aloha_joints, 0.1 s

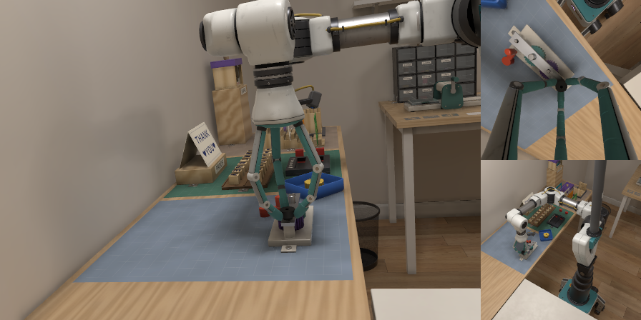R joints 97 6 -87 92 -91 92 159, 440 151 57, 0 1 -100, -30 95 1, 20, tips 0 -15 199, 15 9 199, -14 8 199. Torso joints 249. Camera 339 812 311, 24 -94 -23, -97 -22 -12
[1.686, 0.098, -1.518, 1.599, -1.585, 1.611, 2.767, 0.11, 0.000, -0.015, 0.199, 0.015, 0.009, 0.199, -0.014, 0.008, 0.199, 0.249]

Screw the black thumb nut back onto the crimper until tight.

[1.685, 0.096, -1.518, 1.596, -1.587, 1.609, 2.829, 0.03, 0.000, -0.002, 0.195, -0.002, 0.001, 0.193, 0.002, -0.001, 0.193, 0.249]
